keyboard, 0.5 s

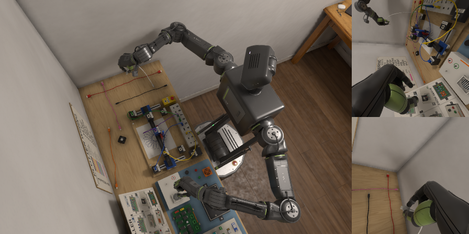R -233 1154 753, -4 99 9, -97 -6 23, 1, tips 16 36 125, 16 59 125, 6 45 63, -10 43 56, -22 41 51. L 46 1179 115, -61 74 -28, 42 0 -91, 11, tips 15 -28 124, 15 -66 126, 6 -43 74, -10 -40 66, -21 -39 59. Base. Camera 1424, 3 92 38, 100 -3 0

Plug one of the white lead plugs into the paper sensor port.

R> d28 r76 s7 i15 q27 j2 x1
